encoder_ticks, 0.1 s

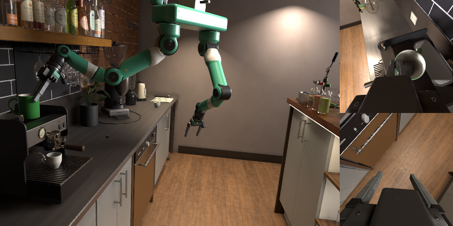R joints 26 -43 109 -2 -41 3, 110 -259 912, 38 -21 -90, -48 -88 0, 80. L joints 56 52 70 150 91 -140, 227 751 1256, -17 65 -74, 97 25 0, 8. Torso joints 506. Base. Camera -867 1257 1471, 60 -77 -22, -78 -62 5
2347,1559,3289,2030,1586,2085,80,2683,2642,2839,3753,3083,451,8,506,0,0,2048

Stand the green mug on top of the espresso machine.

2336,1560,3289,2023,1586,2101,80,2684,2630,2835,3755,3067,460,0,506,0,0,2048
